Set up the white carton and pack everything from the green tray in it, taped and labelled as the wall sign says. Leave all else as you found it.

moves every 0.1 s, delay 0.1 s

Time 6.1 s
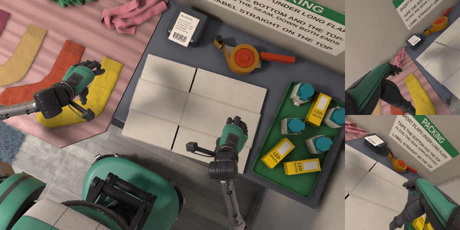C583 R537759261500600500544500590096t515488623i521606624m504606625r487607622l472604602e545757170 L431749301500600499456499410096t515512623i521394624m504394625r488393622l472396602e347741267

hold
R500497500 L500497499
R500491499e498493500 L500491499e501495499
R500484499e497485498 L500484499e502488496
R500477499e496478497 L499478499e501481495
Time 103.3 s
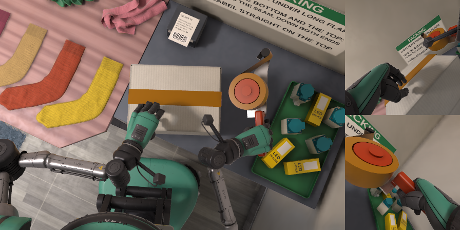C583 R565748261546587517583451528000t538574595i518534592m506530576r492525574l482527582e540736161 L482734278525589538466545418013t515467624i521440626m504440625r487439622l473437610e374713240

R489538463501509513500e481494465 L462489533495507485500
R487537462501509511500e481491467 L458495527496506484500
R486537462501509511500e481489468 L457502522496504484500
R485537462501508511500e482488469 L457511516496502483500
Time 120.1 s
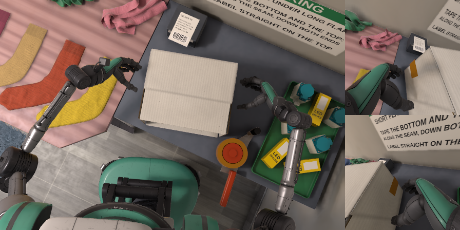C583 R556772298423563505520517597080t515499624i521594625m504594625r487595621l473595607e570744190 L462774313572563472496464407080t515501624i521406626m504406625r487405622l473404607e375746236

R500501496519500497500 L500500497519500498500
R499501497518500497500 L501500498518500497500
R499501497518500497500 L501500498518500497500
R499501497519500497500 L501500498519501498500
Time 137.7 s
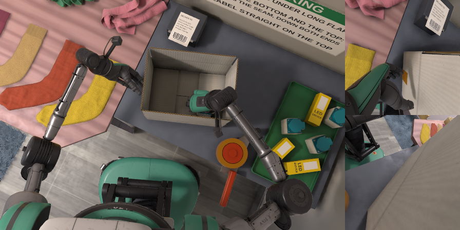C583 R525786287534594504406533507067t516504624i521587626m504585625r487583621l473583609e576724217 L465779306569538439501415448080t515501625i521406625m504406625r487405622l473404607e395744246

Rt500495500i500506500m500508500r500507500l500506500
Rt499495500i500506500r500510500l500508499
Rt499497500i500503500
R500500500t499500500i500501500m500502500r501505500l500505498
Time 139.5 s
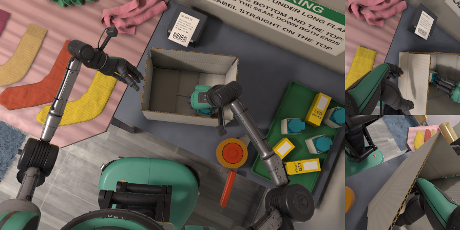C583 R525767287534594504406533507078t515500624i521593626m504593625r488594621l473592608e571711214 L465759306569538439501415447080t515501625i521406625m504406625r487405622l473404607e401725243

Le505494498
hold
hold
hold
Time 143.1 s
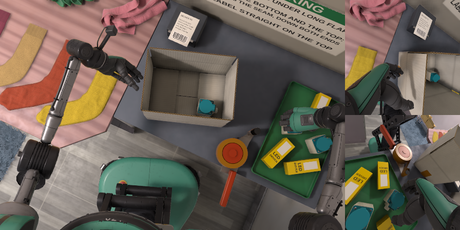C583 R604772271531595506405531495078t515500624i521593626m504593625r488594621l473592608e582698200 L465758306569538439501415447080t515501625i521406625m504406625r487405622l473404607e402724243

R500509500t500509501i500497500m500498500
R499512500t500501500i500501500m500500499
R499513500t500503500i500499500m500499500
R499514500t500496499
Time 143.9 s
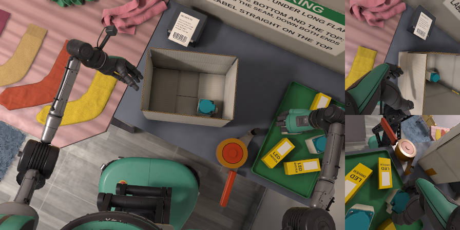C583 R604782271531595506405531496073t515503624i521591626m504591625r488592621l473593608e579703203 L465758306569538439501415447080t515501625i521406625m504406625r487405622l473404607e402724243

R500514500
R500508500
hold
R500500500
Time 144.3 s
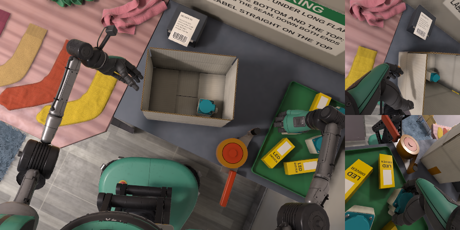C583 R604787272531595506405531495074t515503624i521591626m504591625r488592621l473593608e577705205 L465758306569538439501415447080t515501625i521406625m504406625r487405622l473404607e402724243

hold
Rt500505501i500499500m500497500r500497500l500494501
Rt500507501i500497500m500495500r500494500l500492501
Rt500502500i500497500m500495500l500492501
Rt500499500i500497500m500495500r500495500l500494500
Ri500497500m500499500r500495500l500494500
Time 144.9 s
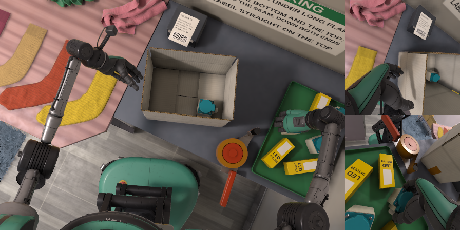C583 R604787272531595506405531496067t515505624i521589626m504587625r488587621l473584609e577705205 L465758306569538439501415447080t515501625i521406625m504406625r487405622l473404607e402724243

Ri500496500r500495500l500495500
Rm500501500r500495500l500494500
Ri500496500r500495500l500494500
Rt500505500i500499500m500499500r499500500l500505500
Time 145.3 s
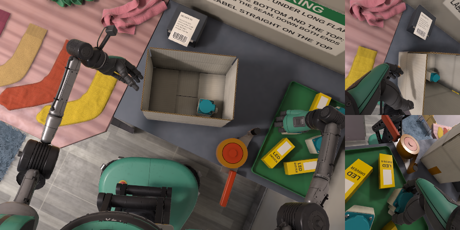C583 R604787272531595506405531495068t515503624i521586626m504586625r488582621l473577609e577705205 L465758306569538439501415447080t515501625i521406625m504406625r487405622l473404607e402724243

Rt500511500i500498500m500497500r500499500
R500498500t500516500i500496500m500496500
R500494500t500513500i500495500m500497499
R500488500t499513499i500491499m500494499l500499500
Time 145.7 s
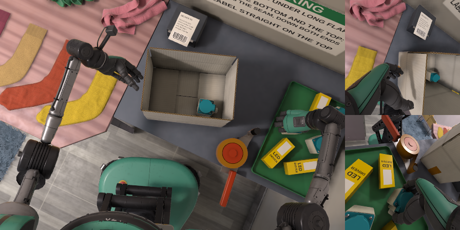C583 R604787272531595506405531495064t516507625i521586626m504585626r487583622l473583609e578705204 L465758306569538439501415447080t515501625i521406625m504406625r487405622l473404607e402724243

R500479500l500498500
R499473499t499512500r500497500
R500471499
R500474499
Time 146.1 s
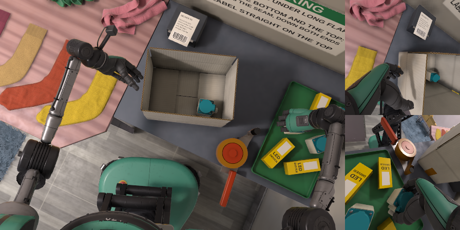C583 R604778271531595506405531495063t515507624i521585625m504584625r487582622l473581609e581701201 L465758306569538439501415448080t515501625i521406625m504406625r487405622l473404607e402724243

R500483500
hold
hold
hold
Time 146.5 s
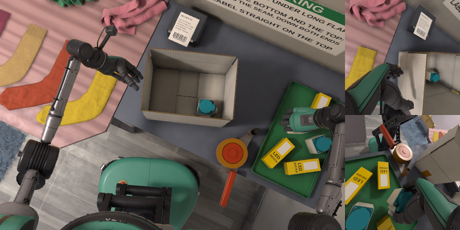C583 R604772271531595506405531495063t515507624i521585625m504584625r487582622l473581609e582699200 L465758306569538439501415447080t515501625i521406625m504406625r487405622l473404607e402724243

R489481508500501500500
R477463517
R470456521499501500500
R467459520
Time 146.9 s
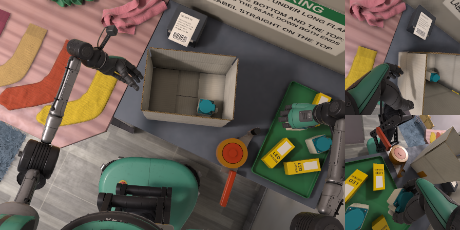C583 R598762276531595505405531496063t515507624i521585625m504584625r487582622l473581609e583696201 L465758306569538439501415447080t515501625i521406625m504406625r487405622l473404607e402724243

R466462521
R464465521500501500500
R462467521
R460468521499501501500e493498520
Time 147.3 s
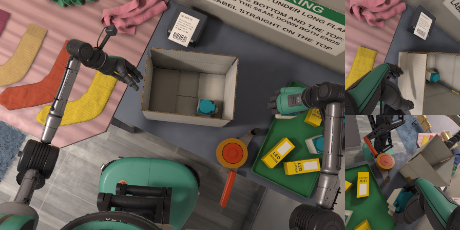C583 R583746285531595504405531497063t515507624i521585625m504584625r487582622l473581609e581696206 L465758306569538439501415448080t515501625i521406625m504406625r487405622l473404607e402724243

R458470521499501501500
R457472521500501500500
R455475520500502500500
R455477520
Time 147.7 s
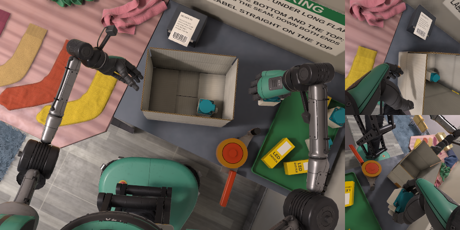C583 R565734293531595503405531498063t515507624i521585625m504584625r487582622l473581609e576696217 L465758306569538439501415447080t515501625i521406625m504406625r487405622l473404607e402724243

R453479520500501500500
R452481520501502499500
R451485520
R451491519501502499500
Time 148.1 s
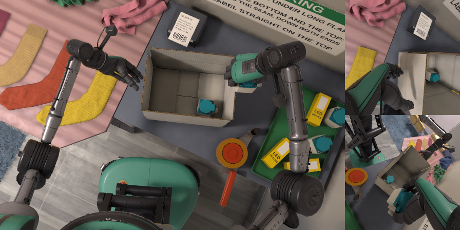C583 R545726302532595502405532501063t515507624i521585625m504584625r487582622l473581609e568696229 L465758306569538439501415447080t515501625i521406625m504406625r487405622l473404607e402724243

R452502517502503499500
R457515514503504499500
R475530508502503499500
R492543502
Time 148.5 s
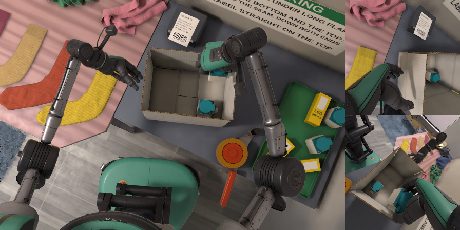C583 R528727308534594503406534505063t515507624i521585625m504584625r487582622l473581609e560698235 L465758306569538439501415447080t515501625i521406625m504406625r487405622l473404607e402724243

R501548499
R503548499
R503546500
R502545500
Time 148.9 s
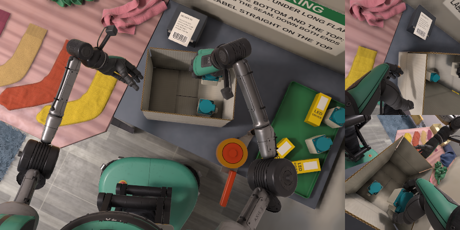C583 R526749309534594503406534507063t515507624i521585625m504584625r487582622l473581609e558707231 L465758306569538439501415447080t515501625i521406625m504406625r487405622l473404607e402724243

R501542499
R501539499e497509496
R501536499
R501533500
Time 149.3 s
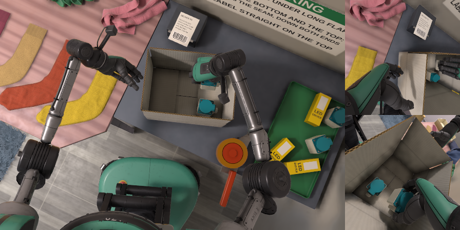C583 R527765309534594503406534507063t515507624i521585625m504584625r487582622l473581609e557710230 L465758306569538439501415447080t515501625i521406625m504406625r487405622l473404607e402724243

R500533500
R499531500
R500525500
R500517499
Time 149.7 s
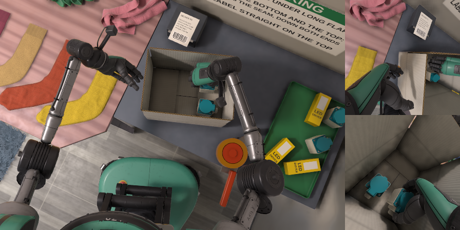C583 R527781309534594503406534507063t515507624i521585625m504584625r487582622l473581609e553715230 L465758306569538439501415447080t515501625i521406625m504406625r487405622l473404607e402724243

R500512499
R500508500
R500504500
hold
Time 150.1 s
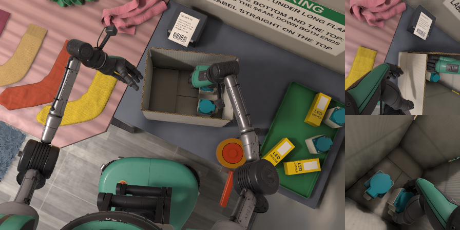C583 R527786309534594503406534507063t515506624i521585625m504584625r487582622l473581609e551716230 L465758306569538439501415447080t515501625i521406625m504406625r487405622l473404607e402724243

hold
Rt500507500i500497500m500498500r500498500
Rt500501500i500501500m500501500r500501500
Rt500499500l500501500
Rt500499500i500502500m500502500r500502500l500502500
Rt500498500i500502500m500502500r500503500l500503500
R500500500t500498500i500503500m500503500r500503500l500504500
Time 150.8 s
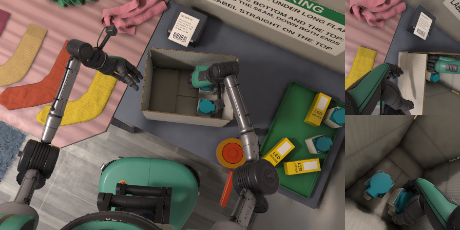C583 R527786309534594503406534507068t515504624i521587625m504586625r487584622l472583609e551716230 L465758306569538439501415447080t515501625i521406625m504406625r487405622l473404607e402724243

Rt500493500i500507500m500507500r500510500l501507500
Rt500495500i500506500l500509499
Rt500498500
Rl500505498
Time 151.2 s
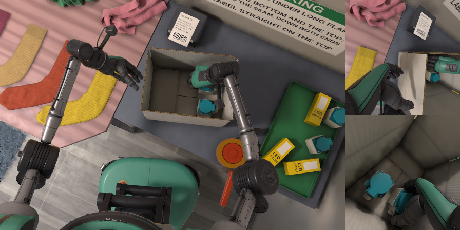C583 R527786309534594503406534507080t515498624i521594625m504593625r487594622l473592608e551716230 L465758306569538439501415447080t515501625i521406625m504406625r487405622l473404607e402724243

R500492500
R500478500t500501500
R500464500
R500454500
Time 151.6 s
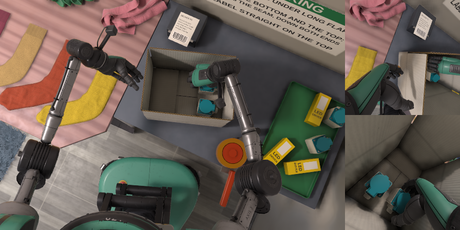C583 R527777309534594504406534507079t515500624i521594625m504593625r487594622l473594607e554714229 L465758306569538439501415448080t515501625i521406625m504406625r487405622l473404607e402724243

R500449499
R500447500
R500447500
R500447500
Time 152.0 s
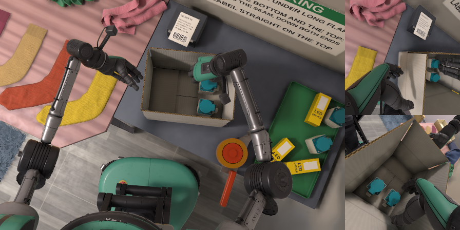C583 R527755309534594504406534507079t515500624i521594625m504593625r487594622l473594607e559708230 L465758306569538439501415448080t515501625i521406625m504406625r487405622l473404607e402724243

R501447499e507480506
R504448498500498501500
R514453494501496502500
R528462488502494502500
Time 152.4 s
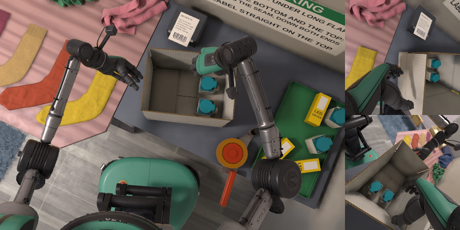C583 R529734308533594506405532504079t515500624i521594625m504593625r487594622l473594607e562700232 L465758306569538439501415448080t515501625i521406625m504406625r487405622l473404607e402724243

R539474483502492502500
R546488479502492502500
R548499477502493502500
R548506476501494501500
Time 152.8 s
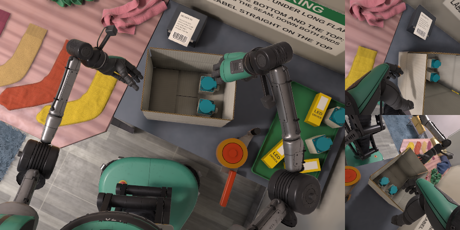C583 R548727300529595513405530495079t515500624i521594625m504593625r487594622l473594607e573697221 L465758306569538439501415448080t515501625i521406625m504406625r487405622l473404607e402724243

R547511477500495500500
R546515477500495500500
R545517477500495500500
R545519476500496500500
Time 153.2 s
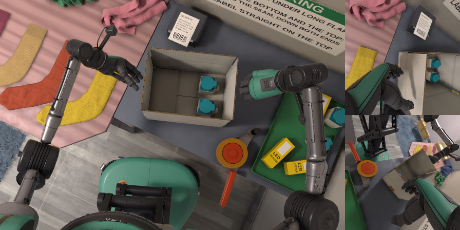C583 R567733290527595516405529487079t515500624i521594625m504593625r487594622l473594607e580695209 L465758306569538439501415448080t515501625i521406625m504406625r487405622l473404607e402724243

R544520477500496500500
R543522477500495499500
R542523477500496499500
R542524476499496499500
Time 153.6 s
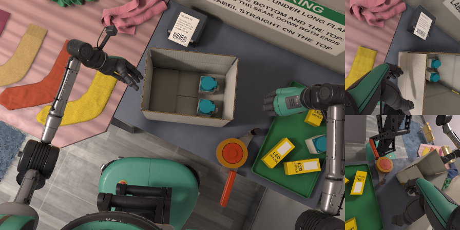C583 R586742280526595518406530481079t515500624i521594625m504593625r487594622l473594607e585692199 L465758306569538439501415447080t515501625i521406625m504406625r487405622l473404607e402724243

R541524477499496499500
R541525477499496499500
R540526477499496498500
R540527476499496498500
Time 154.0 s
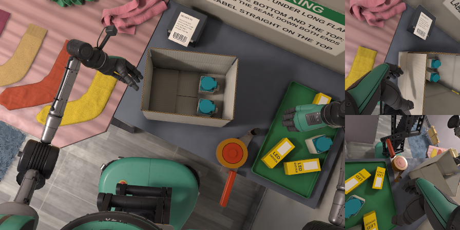C583 R604753271527595518408530475079t515500624i521594625m504593625r487594622l473594607e586691195 L465758306569538439501415447080t515501625i521406625m504406625r487405622l473404607e402724243

R539527476499496498500
R538528477499496498500
R537529476499495498500
R536530476498495498500
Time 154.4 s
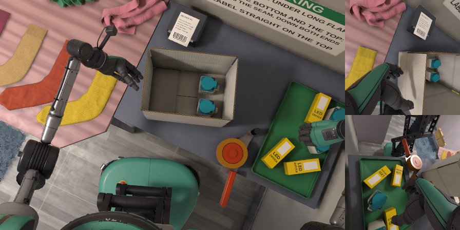C583 R620766260527594519410532469079t515500624i521594625m504593625r487594622l473594607e585694196 L465758306569538439501415447080t515501625i521406625m504406625r487405622l473404607e402724243

R528523482498496498500
R513511492
hold
hold
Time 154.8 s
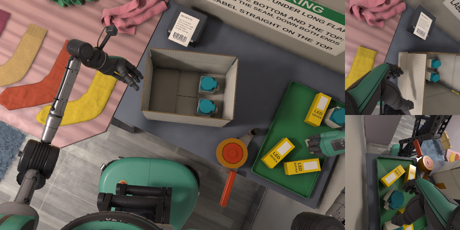C583 R628772256528594518412533465079t515500624i521594625m504593625r487594622l473594607e583697200 L465758306569538439501415447080t515501625i521406625m504406625r487405622l473404607e402724243

R500499500
hold
hold
R500504500t500502500i500498500r500497500l499499500
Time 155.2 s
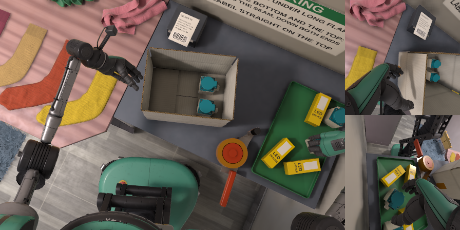C583 R628772256528594518412533465079t515500624i521594625m504593625r487594622l473594607e583697200 L465758306569538439501415447080t515501625i521406625m504406625r487405622l473404607e402724243

R500509499500499500500t500507501i500495501m500498500
R500512499t500502500i500498500m500499500r500498500
R500513499500499500500t500506500i500497500m500498500
R500514500t500499500i500501500
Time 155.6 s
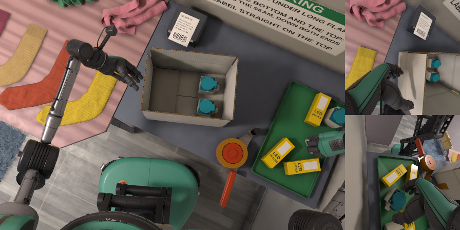C583 R628776255528594518412533465072t515504625i521591626m504592625r487591622l473590609e582698201 L465758306569538439501415447080t515501625i521406625m504406625r487405622l473404607e402724243

R500515500
R500515500t500497500i500501500
R500515500
R500515500
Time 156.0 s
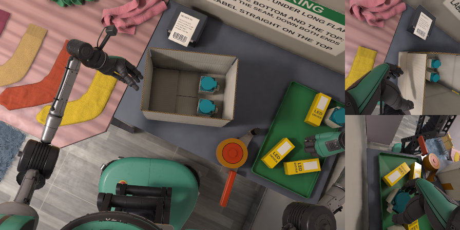C583 R628783256528594519413533464073t515503625i521591625m504591625r487591622l473590609e579702207 L465758306569538439501415447080t515501625i521406625m504406625r487405622l473404607e402724243

R500514500
R500509500
hold
hold
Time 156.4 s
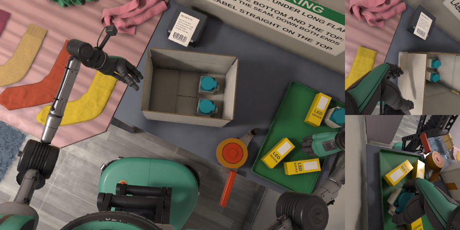C583 R628787256528594519413533464074t515503625i521591625m504591625r487591622l473590609e576703211 L465758306569538439501415448080t515501625i521406625m504406625r487405622l473404607e402724243

hold
Rt500504500i500495500m500495500r500496500l500496500
Rl500496500
Ri500495500m500495500r500496500l499498500
Rt500498500i499500500m500495500r500495500l499502499
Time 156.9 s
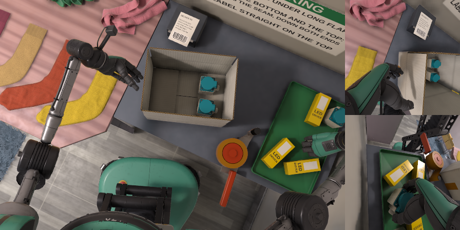C583 R628787255528594519413533464067t515505625i521587625m504587625r487588622l474583611e576703211 L465758306569538439501415447080t515501625i521406625m504406625r487405622l473404607e402724243

Rm500495500r500495500l499503498
Rt500505500i500498500m500500499r500495500l499501498
Rt500512500i500495500
Rt500517500i500493500m500499500
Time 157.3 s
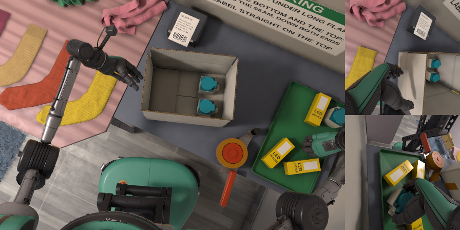C583 R628787255528594519413533464066t515505624i521587625m504586625r487583622l473583610e576703211 L465758306569538439501415447080t515501625i521406625m504406625r487405622l473404607e402724243

R500497500t500513500m500497500r500498500
R500492500t500513500i500491500m500495500l500499500
R500484500
R500476499
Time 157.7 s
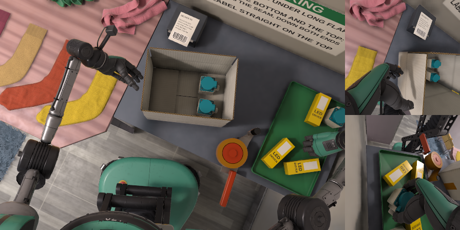C583 R628784256528594518413533464063t515508625i521586625m504586625r487583622l472583609e578702207 L465758306569538439501415448080t515501625i521406625m504406625r487405622l473404607e402724243

R500471499e514486478
R500471499e512484482
R499478500
R499488500
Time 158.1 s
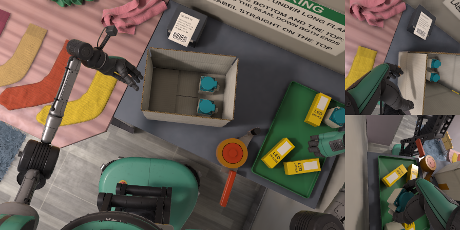C583 R628773255528594518413533464063t515508625i521586625m504586625r487583622l472582609e583696200 L465758306569538439501415447080t515501625i521406625m504406625r487405622l473404607e402724243

R500497500
hold
hold
R483488510501502500500
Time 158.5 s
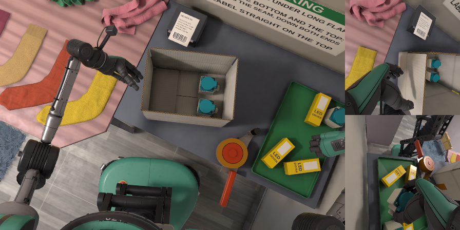C583 R628772255528594518413533464063t515508625i521586625m504586625r487583622l472582609e583696200 L465758306569538439501415447080t515501625i521406625m504406625r487405622l473404607e402724243

R465477519502505501500
R456472521501506501500
R456472521501505501500
R456473521501505502500
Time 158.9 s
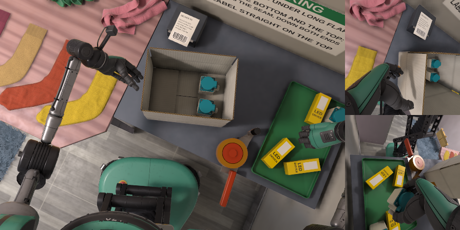C583 R612762264529594518410533471063t515508625i521586625m504585625r487583622l472582609e586691193 L465758306569538439501415447080t515501625i521406625m504406625r487405622l473404607e402724243

R456473521501505502500
R457473521501505501500
R457473520501504501500
R456473520501504501500
